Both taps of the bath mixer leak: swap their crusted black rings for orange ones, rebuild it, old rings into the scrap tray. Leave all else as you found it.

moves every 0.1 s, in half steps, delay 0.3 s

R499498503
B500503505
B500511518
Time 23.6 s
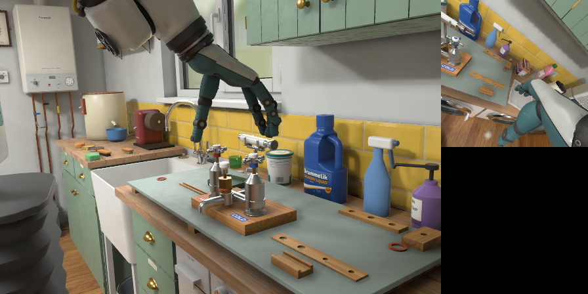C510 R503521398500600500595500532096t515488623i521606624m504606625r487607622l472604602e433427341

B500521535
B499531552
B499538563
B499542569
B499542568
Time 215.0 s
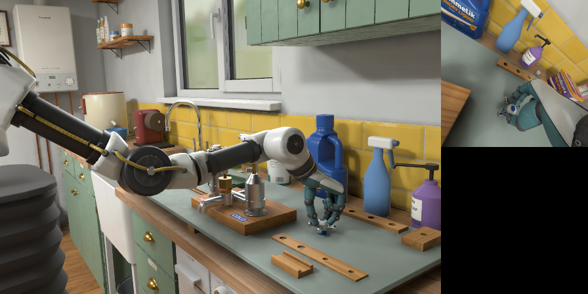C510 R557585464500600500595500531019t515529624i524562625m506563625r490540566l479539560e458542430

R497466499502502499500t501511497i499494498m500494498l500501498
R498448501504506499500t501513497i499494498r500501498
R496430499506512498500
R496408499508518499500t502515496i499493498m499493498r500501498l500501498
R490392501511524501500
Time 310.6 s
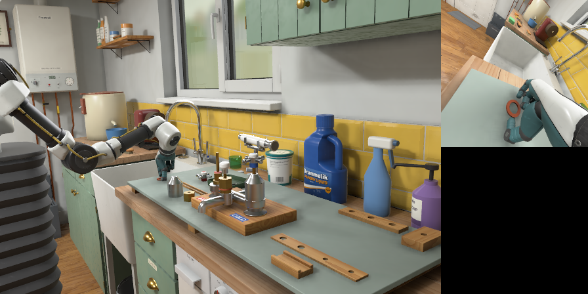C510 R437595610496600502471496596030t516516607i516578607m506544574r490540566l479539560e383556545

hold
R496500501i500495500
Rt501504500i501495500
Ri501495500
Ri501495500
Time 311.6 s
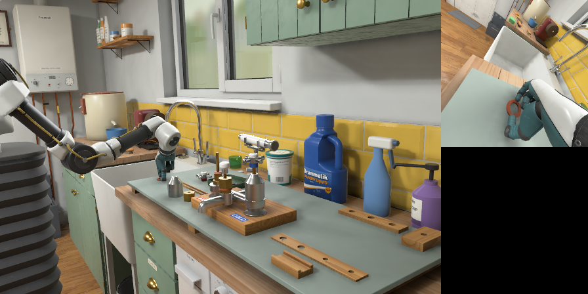C510 R437595610496600502471496596019t517521607i517568608m506544574r490540566l479539560e383556545

R497500499i501495499m500500497r500500497
Rt500504499i501494498m500500497r500500497l501501497
Rt500504499i501493498m500500497r500500497
Rm500500497r500500497l500500498
Rm500500497r500500497l500500498
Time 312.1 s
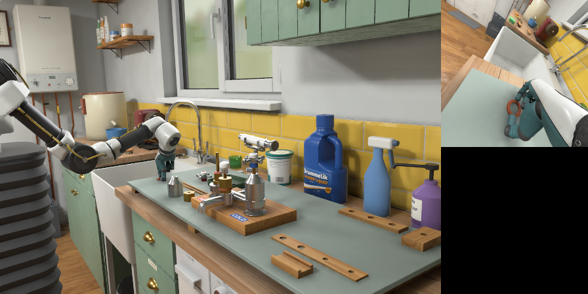C510 R437596610496600503471496596019t517523606i517569608m506544570r490540562l479539557e383556545

hold
R496500501m500500497r500501498l500501498
R496494501
R496486501
R498478501m500501498r499501499l500501499
R498474501
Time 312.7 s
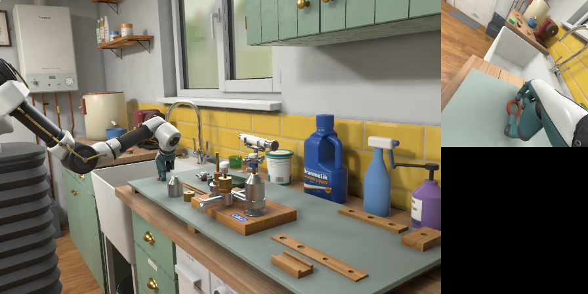C510 R437595610496600503471496596018t517523606i517569608m506544565r491540558l479540553e383556545

R497470499500504500500
R499468496500510500500t499504498r500501499
R507466483501520502500
R519464468503528501500
R529462453503536501500
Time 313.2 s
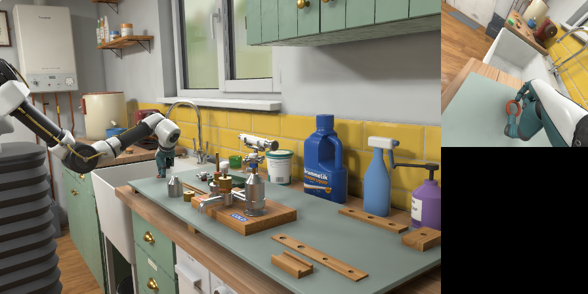C510 R437592610496600503471496596019t517523607i517568608m506545562r490542557l478542551e383556545

R535464445503540503500
R537466440503542503500
R539466439503542503500
R537466440503542501500
R537466440503542501500
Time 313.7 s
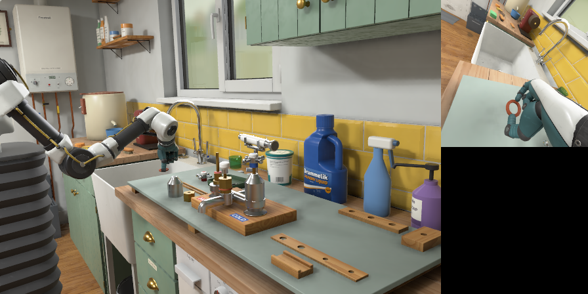C510 R442584602495600505495495600019t517523607i517568608m506545562r490542556l478542551e383560537

R535468440503542503500
R537466440503542503500
R537468440503542503500
R537466440503542501500
R537468440503542501500
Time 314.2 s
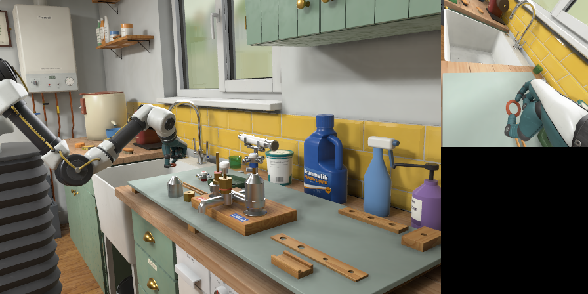C510 R452576587495599510529492595019t517523607i517568608m506545562r490542556l478542551e387562522

R537466440503542501500
R537466440503542503500
R535468440501542504500
R537466440501544504500
R537468440503542501500
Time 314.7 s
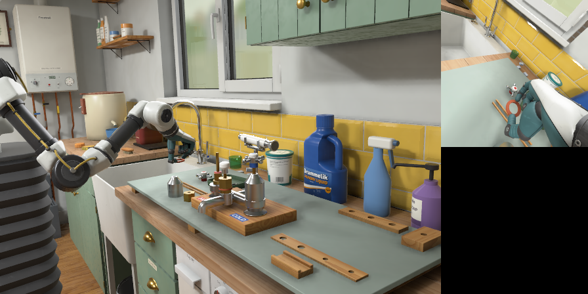C510 R461569573497599514560491579019t517523607i517568608m506545562r490542556l478542551e390560507

R537466440503542501500
R536466442503542501500
R536466442503542503500
R538468441503542503500
R539466439501542504500
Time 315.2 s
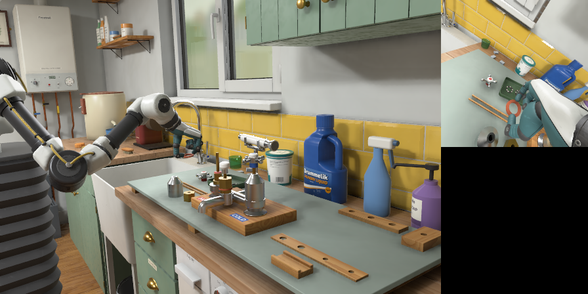C510 R471562558500599516584491553019t517523607i517568608m506545562r490542556l478542551e394555495

R538466441501542502500
R536466442503542501500t498503498r500501500
R536468442503542501500
R535466440503542501500
R535466440503542503500
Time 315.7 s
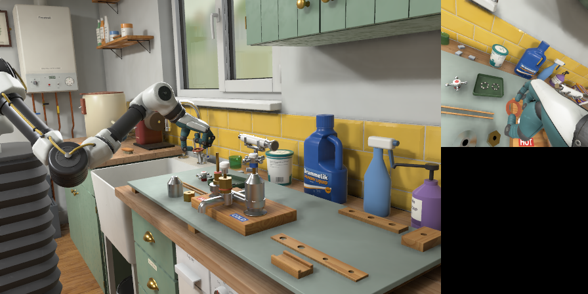C510 R480555544503598518597493521019t517523607i517568608m506545562r490542556l478542551e398549488

R538468441503542503500
R536474444501542504500
R529494455501538502500
R519514468501534502500
R507524483500524500500
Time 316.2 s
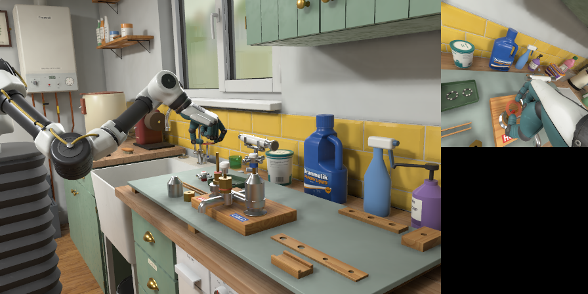C510 R490548529508598519599495486019t516523607i517569608m506545562r490543556l478542551e403543485

R500518494500516500500
R497510499
hold
hold
hold
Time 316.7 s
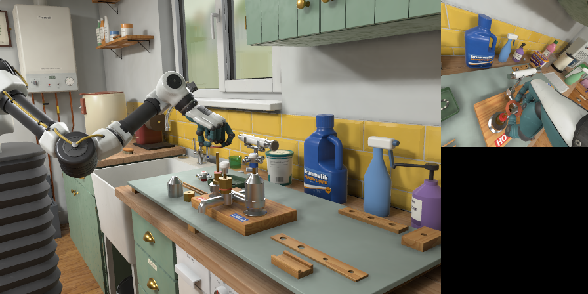C510 R495550522511598518593497462019t516523607i517569608m506545562r490543556l478542551e404544489

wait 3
R498502507498500501500
R497512511494500502500
R497534511492502502500
R498554507
R499564503496500501500
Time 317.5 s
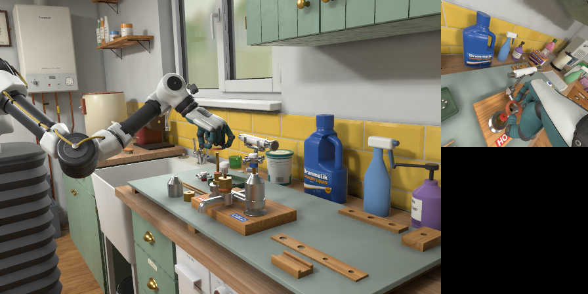C510 R495552522511598517592497461019t516523607i517569608m506545562r490543556l478542551e404544490

R497558499
R496542499
R496526501
hold
R498500501
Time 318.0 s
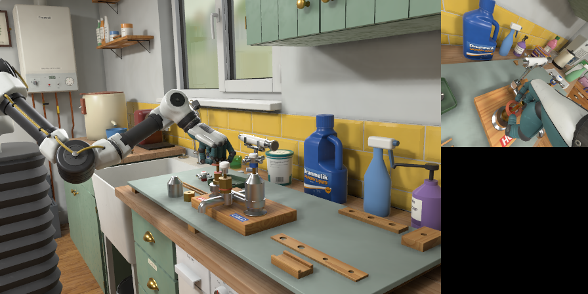C510 R495565523509599513592497461019t516523607i517569608m506545562r490543556l478542551e400549494

hold
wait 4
R496500501
R496502501
R496504499
R497502497
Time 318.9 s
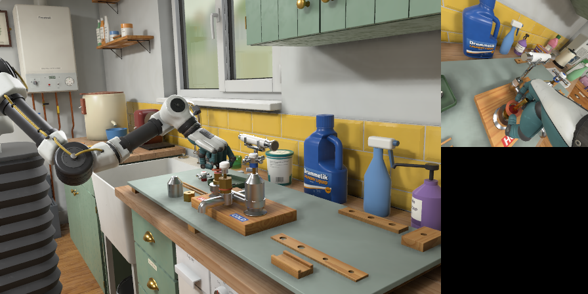C510 R495567523509599513592497461019t516523607i517569608m506545562r490543556l478542551e399550494

R496502495
R496500495
R497502499
R498502501
R497504503
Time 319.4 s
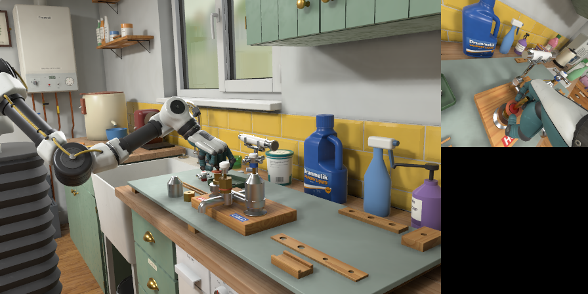C510 R495569522509599513592497461019t516523607i517569608m506545562r490543556l478542551e399551493

R496504501
R496506501
R498508501
R498508501
R498508501
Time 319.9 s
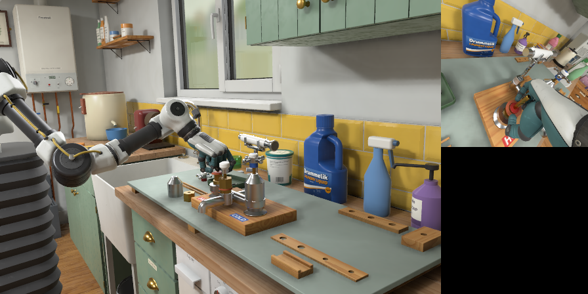C510 R495570522509599513592497461019t516523607i517569608m506545562r490543556l478542551e398551493

R496506501t500503498
R496506501
hold
hold
hold
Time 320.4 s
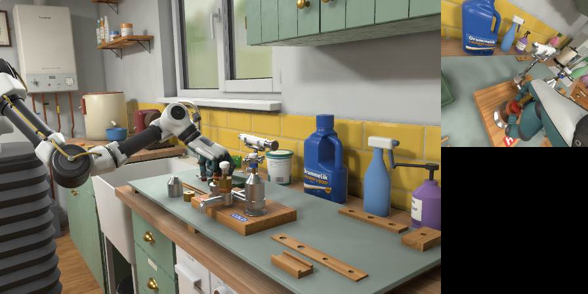C510 R495573522509599513592497461019t516523607i517569608m506545562r490543556l478542551e397552493

Rt500502499i501496499
Rt499500500i500499500
Rt500498500i500502500
Rt499495500i499505499
Ri499507500m500500501r500500501l500500501
R498496501t500498500i499504500m500499506r500498503
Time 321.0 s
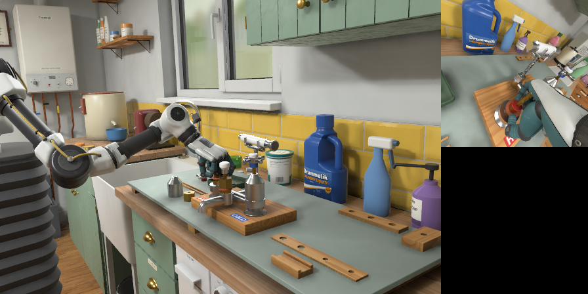C510 R495573522509599513592497461019t516523607i517569609m506545562r490543556l478542551e397552493

R498488501i500502500m500500507r500497504l501498505
R498476501m500500506r500499505l500499503
R499454503t501500499i500500499m500500506r500499504l501497504
R498434501m500499505l501498503
R498422501r500500502l501499503
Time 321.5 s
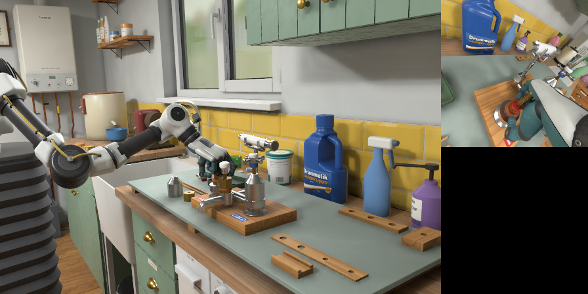C510 R494573522509599513592497461025t515519607i516575608m506544567r490541559l478541553e397552493

R496418501r500500502
R496416501r500500502
R495418504498498501500r500500502l500500501
R481428513494492502500
R461446528492488502500
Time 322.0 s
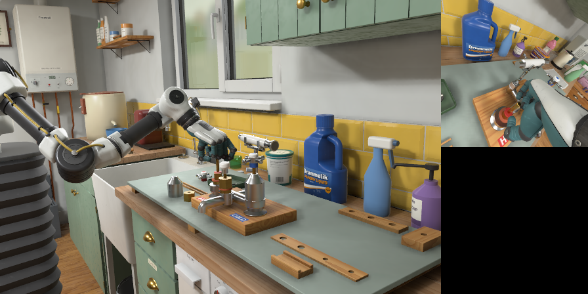C510 R495559522509599513592497461025t516519606i516575607m506543574r490540564l479539558e401548493

R437482546491486505500
R422520557491486505500
R413546562491484505500
R416554559491484505500
R430566550493484504500
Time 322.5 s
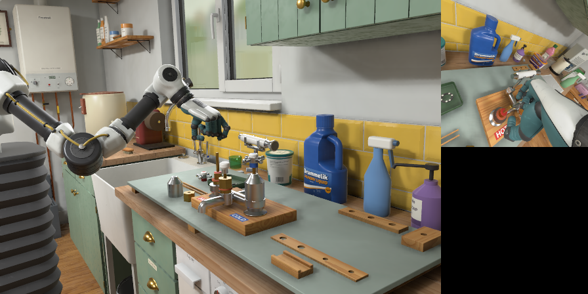C510 R489546526507599510594496467025t516519606i516575607m506543574r490540566l479539559e405545497

R450582535493486504500
R473588519493486504500
R488580508493488504500
R496560501495492504500
R498536501
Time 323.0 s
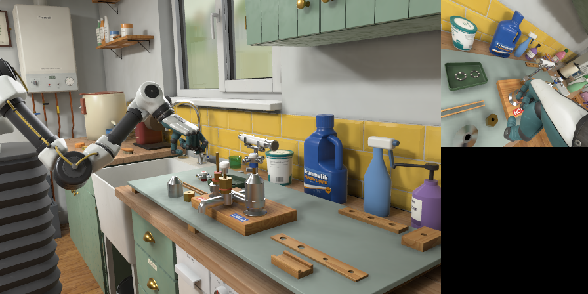C510 R471560539503600504598498479025t516519606i516575607m506543574r490540566l479539559e391559506

R498516501500498500500
hold
hold
hold
Rt501500501i500501502m500500501
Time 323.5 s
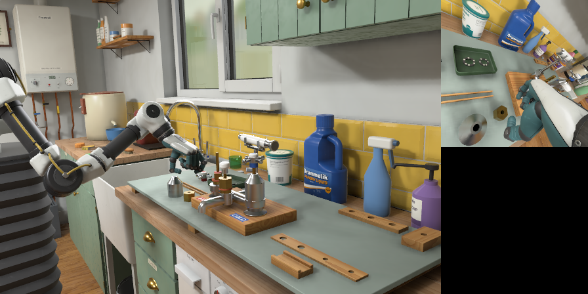C510 R470574540500600500599500485025t516519606i516575607m506543574r490540566l479539559e385563505

Rt502496508i500507511m499501512
Rt503487516i501519517m499513534
Rt499476516i505526513m499544547
Rt498474509i507521505m501558537
Rt499483502i504507501
Rt498492499i503503500m501525502
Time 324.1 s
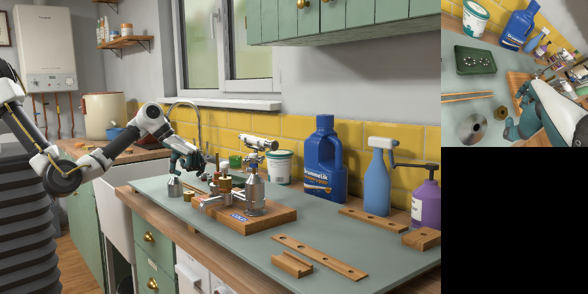C510 R470574539500600500599500486035t519514615i516584619m505544589r490540566l479539559e385563504

Rt498497499i502502500
hold
R499500503498498501500t499511501i501489501m500490499
R499504503498494501500t500516502i500487501
R500518500500490500500t500515501i500489500m500489500
